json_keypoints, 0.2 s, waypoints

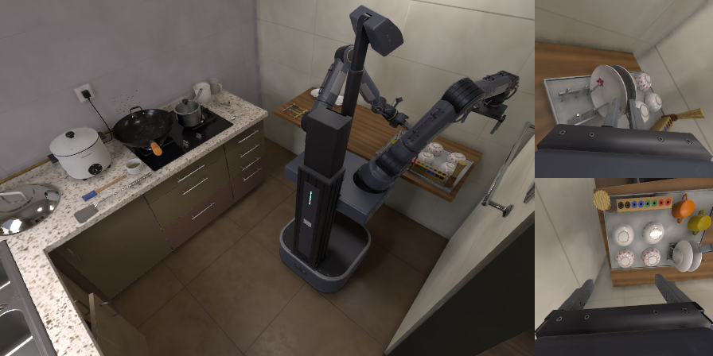R 464 -386 1016, 17 0 -99, 2 100 1, 110. L 482 -126 862, 39 -76 -53, -50 -65 57, 15. Base. Camera -914 -439 1782, 49 50 -72, 69 -73 -3
{"right": {"points": [442.8, -387.0, 1134.2, 462.3, -451.4, 1015.5, 464.7, -321.5, 1016.5]}, "left": {"points": [435.3, -35.0, 925.2, 472.7, -137.4, 872.1, 490.4, -114.3, 851.8]}, "base": [0.0, 0.0, 0.000]}

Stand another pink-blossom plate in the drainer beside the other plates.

{"right": {"points": [442.5, -386.5, 1134.5, 462.0, -451.0, 1015.8, 464.4, -321.1, 1016.8]}, "left": {"points": [424.6, -9.3, 942.9, 461.6, -110.0, 886.4, 479.1, -86.3, 866.7]}, "base": [-0.1, 0.1, 0.000]}
